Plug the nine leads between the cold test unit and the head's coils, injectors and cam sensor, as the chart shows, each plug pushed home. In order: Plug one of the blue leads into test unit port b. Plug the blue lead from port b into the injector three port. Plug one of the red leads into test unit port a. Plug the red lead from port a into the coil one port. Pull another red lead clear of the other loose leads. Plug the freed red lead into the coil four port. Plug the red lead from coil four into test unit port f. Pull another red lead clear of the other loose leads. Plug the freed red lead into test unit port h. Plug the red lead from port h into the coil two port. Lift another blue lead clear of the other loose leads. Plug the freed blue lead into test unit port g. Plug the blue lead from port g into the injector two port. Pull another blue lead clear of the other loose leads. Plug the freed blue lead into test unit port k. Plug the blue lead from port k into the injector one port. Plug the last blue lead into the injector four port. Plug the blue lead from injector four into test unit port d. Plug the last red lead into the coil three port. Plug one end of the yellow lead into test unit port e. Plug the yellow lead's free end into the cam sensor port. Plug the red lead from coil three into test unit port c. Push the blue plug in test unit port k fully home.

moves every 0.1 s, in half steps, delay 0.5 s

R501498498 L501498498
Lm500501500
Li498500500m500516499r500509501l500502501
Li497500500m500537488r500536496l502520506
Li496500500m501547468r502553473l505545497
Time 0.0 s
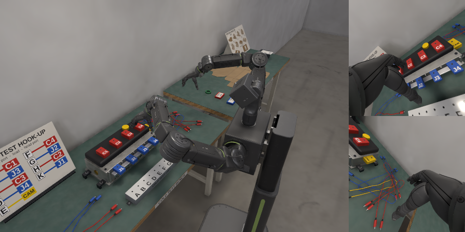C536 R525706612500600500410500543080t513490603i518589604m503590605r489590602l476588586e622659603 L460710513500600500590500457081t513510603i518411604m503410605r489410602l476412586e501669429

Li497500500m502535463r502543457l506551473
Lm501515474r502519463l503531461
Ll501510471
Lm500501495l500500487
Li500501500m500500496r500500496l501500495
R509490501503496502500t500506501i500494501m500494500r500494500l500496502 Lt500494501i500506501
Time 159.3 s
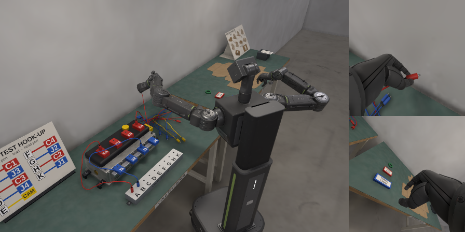C536 R655729666498595532434475571014t512520605i513559605m506537563r492534555l482533550e715711578 L438741665485579560597500524003t513471604i513449606m505462552r492464547l482465543e480701570

B493492510
L502496497 B485484521
B477475532
B470467542
B464460550
B460455556
B458452560
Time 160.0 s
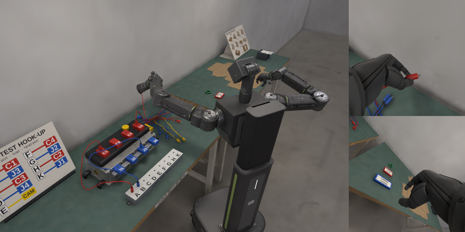C536 R654729666497595532432475569014t512520605i513559605m506537563r492534555l482533550e718711580 L438742660484579559596500527003t513471604i513449606m505462552r492464547l482465543e483701565

B456450563
B456450563
B458452560
B461456556
B465461550
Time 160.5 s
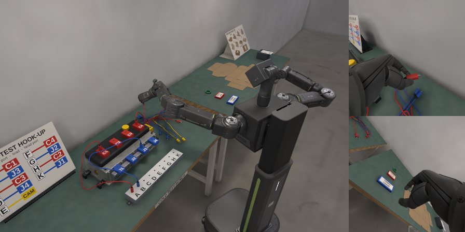C536 R657729667492595531422475557014t512520605i513559605m506537563r492534555l482533550e732711591 L445741625474579556591500543003t513471604i513449606m505462552r492464547l482465543e501701542

B470467542
B477475532
B485484521
B493492510
hold
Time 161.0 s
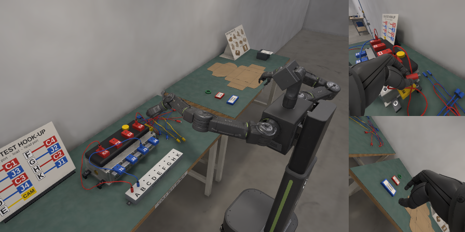C536 R660729669485595528411474538014t512520605i513559605m506537563r492534555l482533550e749711612 L462741581462579549579500561003t513471604i513449606m505462552r492464547l482465543e535701513

hold
hold
hold
hold
hold
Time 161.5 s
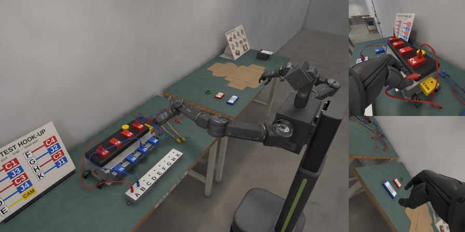C536 R660729670483595527408475531014t512520605i513559605m506537563r492534555l482533550e755711623 L471741566458579545573500568003t513471604i513449606m505462552r492464547l482465543e553701502

hold
hold
hold
hold
L503476488494506501500
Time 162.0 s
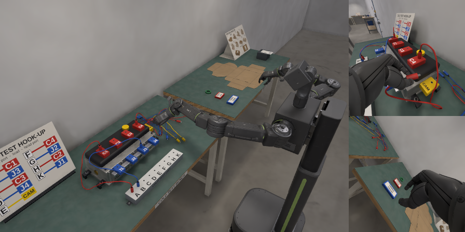C536 R660729670483595527408475531014t512520605i513559605m506537563r492534555l482533550e755711623 L470741566458579545573500568003t513471604i513449606m505462552r492464547l482465543e553701502

L504454479490512501500
L505428465480520502500
L509410456476526501500
L510404450470530503500
L509406447467534503500e510456450
L509414447465534504500e513458452
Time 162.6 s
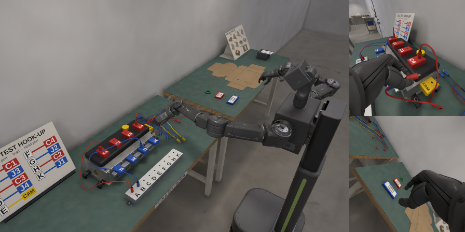C536 R660729670483595527408475531014t512520605i513559605m506537563r492534555l482533550e755711623 L470741566458579545574500567003t513471604i513449606m505462552r492464547l482465543e553701502

L509422447465534504500e514462455
L509432447465534504500
L509438447465534504500
L509446447466534505500
L510452450465534507500
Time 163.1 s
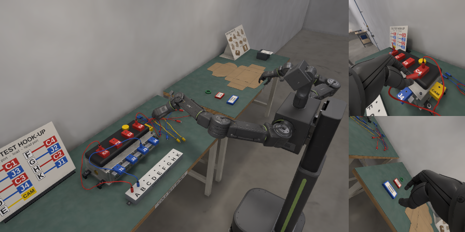C536 R660729670483595527408475531014t512520605i513559605m506537563r492534555l482533550e755711623 L472722556465586536586514550003t513471604i513449606m505462552r492464547l482465543e554691490

L510462450465534507500
L509468451464534506500
L511474452464534506500
L511480452464532508500
L511488452464532508500
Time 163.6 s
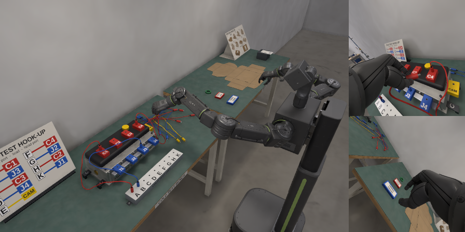C536 R660729670483595527408475531014t512520605i513559605m506537563r492534555l482533550e755711623 L474710545469592522594526523003t513471604i513449606m505462552r492464547l482465543e557686481

L510496454464532508500
L511504455464532508500e516502458
L510510457464532508500e515506460
L512518458463532510500
L511526460463532510500
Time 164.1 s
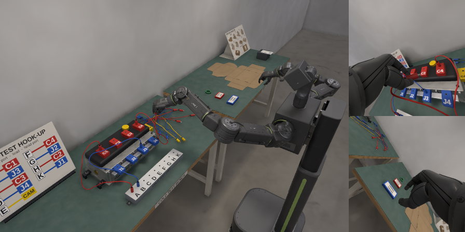C536 R660729670483595527408475531014t512520605i513559605m506537563r492534555l482533550e755711623 L475704535467594505594533492003t513471604i513449606m505462552r492464547l482465543e559686472

L511536460463530510500
L510544461463530510500
L510554461465530511500
L511564464465530511500
L511578464464530513500
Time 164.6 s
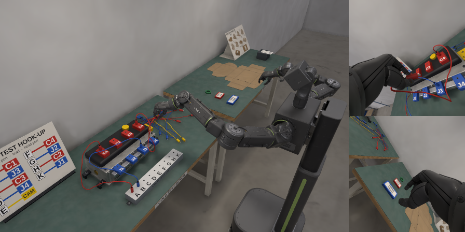C536 R660729670483595527408475531014t512520605i513559605m506537563r492534555l482533550e755711623 L477705526460591489586534463003t513471604i513449606m505462552r492464547l482465543e562688464

L511590467464530513500
L509606470464530513500
L510620473464530513500e511538474
L509632478467528512500
L509638482469526512500
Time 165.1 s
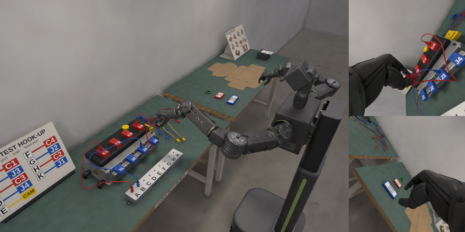C536 R660729670483595527408475531014t512520605i513559605m506537563r492534555l482533550e755711623 L478714519450584478575528440003t513471604i513449606m505462552r492464547l482465543e564693457

L508640486472522511500
L506634490476520509500
L506620494481516507500
L505598496487512506500i503515495
L504564498491508504500t501485495i503517493
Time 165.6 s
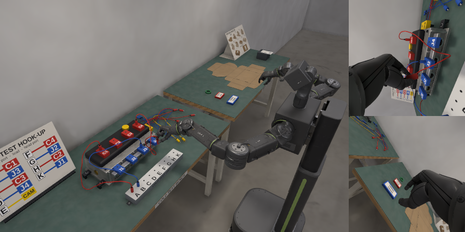C536 R660729670483595527408475531014t512520605i513559605m506537563r492534555l482533550e755711623 L479736513437571469557516420003t513471604i513449606m505462552r492464547l482465543e567701450

Lt501489496i502514495
hold
Li502512496
Lt501487497
hold
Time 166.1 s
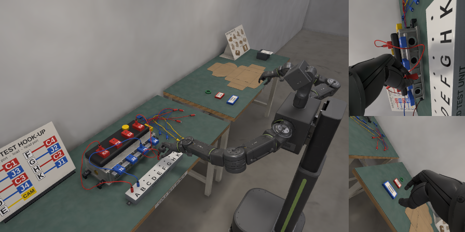C536 R660729670483595527408475531014t512520605i513559605m506537563r492534555l482533550e755711623 L479763511428561467545505411003t513471604i514450606m505462552r492464547l482465543e566709452

L502502497
L505506496502500501500
L507510493
L507510493
L505510492502500501500
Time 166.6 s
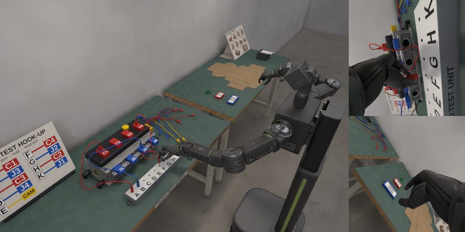C536 R660729670483595527408475531014t512520605i513559605m506537563r492534555l482533550e755711623 L479766511427560467544504410003t513472604i513450606m505462552r492464547l482465543e565709452

L503510495
L504510498
L503510499
L503508499
L501508498
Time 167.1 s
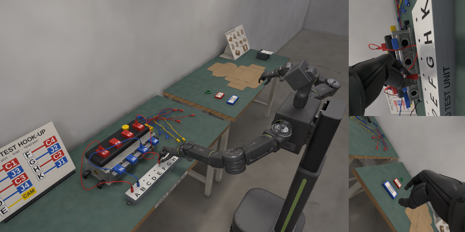C536 R660729670483595527408475531014t512520605i513559605m506537563r492534555l482533550e755711623 L480767510427560468544505410003t513472605i513450606m505462552r492464547l482465543e566710451

L501508498502500501500
L501510498t503485495i503515495
Lt504483494i503517494
L500508496t504481492i503519492
L500506496501500498500t504480492i503522491
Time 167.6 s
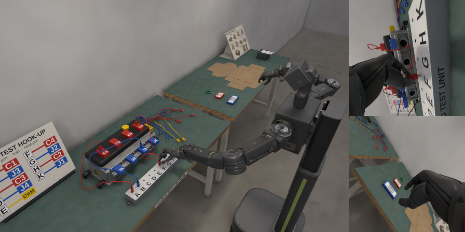C536 R660729670483595527408475531014t512520605i513559605m506537563r492534555l482533550e755711623 L481769509427560468544506410003t512471605i513450606m505462552r492464547l482465543e566710451

Lt505478490i504524489
Lt506477490i505525489
hold
hold
hold
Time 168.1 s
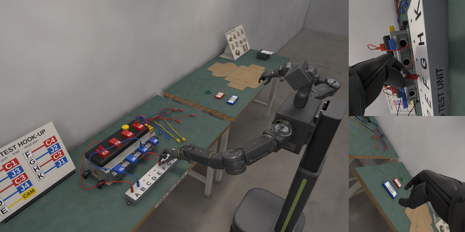C536 R660729670483595527408475531014t512520605i513559605m506537563r492534555l482533550e755711623 L481770510426560468544507410002t511470604i513449606m505462552r492464547l482465543e566711451

hold
hold
L500508496t506473487i506530485
L500512493502500501500t507472486i507531484
L500514493
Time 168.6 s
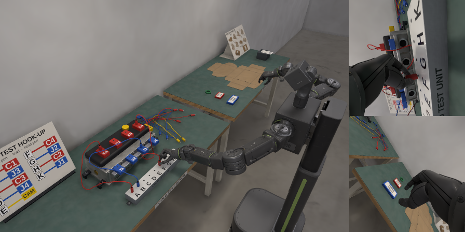C536 R660729670483595527408475531014t512520605i513559605m506537563r492534555l482533550e755711623 L481770509427560469544507410001t511470604i513449606m505462552r492464547l482465543e566711451

L500516493t507472486
L500516493
L498516492501500498500
L497516493
hold
L500516496501498498500
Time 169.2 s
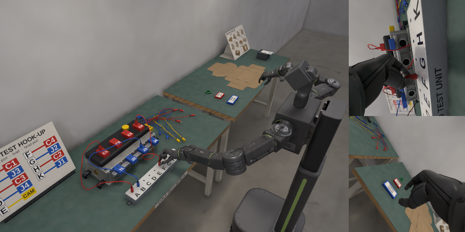C536 R660729670483595527408474531014t512520605i513559605m506537563r492534555l482533550e755711623 L481771509426560469544508410001t511469604i513449606m505462552r492464547l482465543e566711451

L501516494
L503518492
L503512492500500500500
L501512491t509472486
L499514490
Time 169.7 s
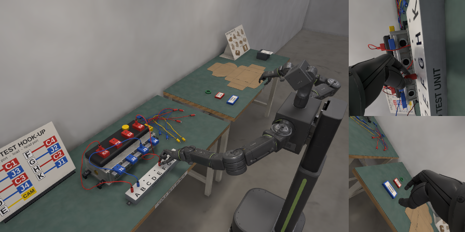C536 R661729671483595527408474531014t512520605i513559605m506537563r492534555l482533550e755711623 L481771509426560470543509410001t510469604i513449606m505462552r492464547l482465543e566712451

hold
L500514493
hold
hold
Rt501499500i500501500
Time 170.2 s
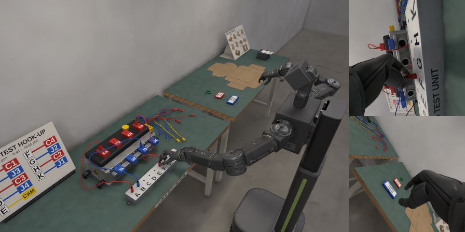C536 R660729671483595527408475531014t512520605i513559605m506537563r492534555l482533550e755711623 L481772509425560470544510411000t511468604i513449606m505462552r492464547l482465543e566712451

Rt500493501i499509501
Rt500482501i499520501
Rt500474499i500523499
Rt501476498i501520497
hold
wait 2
